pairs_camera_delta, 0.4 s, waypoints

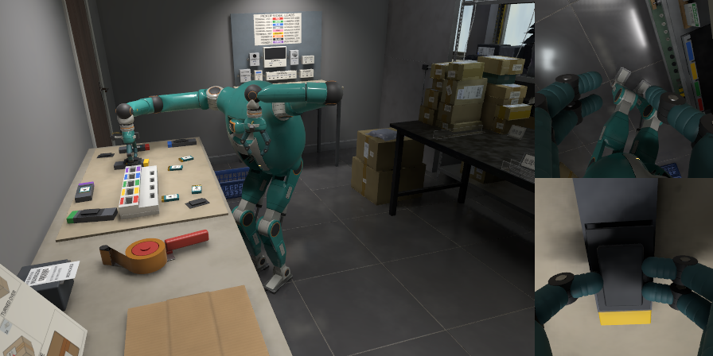R -642 -85 1826, 2 93 37, -19 -36 91, 30, tips 0 -25 129, 12 22 130, -12 22 130. L -46 -110 1575, 3 92 39, -98 -4 18, 38, tips 0 28 145, 12 -27 146, -12 -27 146. Base. Camera 637, -3 -92 -38

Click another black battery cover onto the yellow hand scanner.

R: position x=+0 y=+19 z=+8 rotation rx=+0.0 ry=-0.1 rz=+0.0 grip=-15 thumb thumb_x=+0 thumb_y=+4 thumb_z=-1 index index_x=+0 index_y=-3 index_z=-1 middle middle_x=+0 middle_y=-2 middle_z=-1 | L: grip=+1 thumb thumb_x=+0 thumb_y=+0 thumb_z=+0 index index_x=+0 index_y=+0 index_z=+0 middle middle_x=+0 middle_y=+0 middle_z=+0 | base forward=+0 left=+0 turn_left=+0.0
